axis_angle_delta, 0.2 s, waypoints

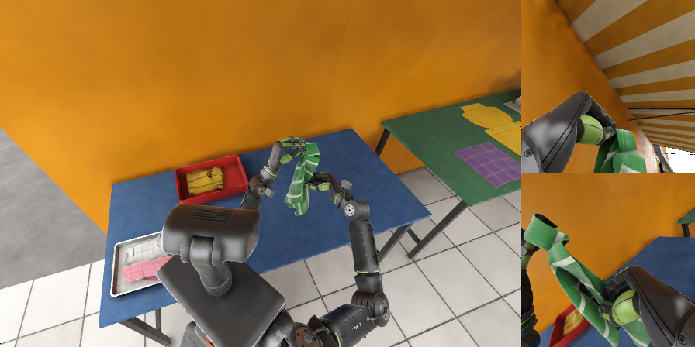R 542 72 1151, -28 90 -33, 95 30 -1, 17, tips 15 31 124, 21 63 125, 4 63 125, -12 64 121, -28 65 109. L 532 117 1324, 81 -54 22, -4 -43 -90, 0, tips 13 -39 125, 21 -46 124, 4 -49 126, -13 -47 122, -27 -49 109. Base. Camera -55 -211 1909, 50 45 -74, 66 -75 -2

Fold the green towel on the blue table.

right position: -0.1 0.2 0.8; rotation: 0.93 0.31 0.20 9.4; gripper: 1.7; thumb: 0.0 0.0 0.0; index: 0.0 0.0 0.0; middle: 0.0 0.0 0.0; ring: 0.0 0.0 0.0; little: 0.0 0.0 0.0
left position: 0.1 0.0 0.0; rotation: -0.93 0.01 -0.38 0.1; thumb: 0.6 -3.1 -1.4; index: -0.2 1.4 -0.7; middle: 0.2 1.0 -0.5; ring: 0.0 -0.2 0.0; little: 0.0 -0.1 0.0
base: 0.0 0.0 0.0
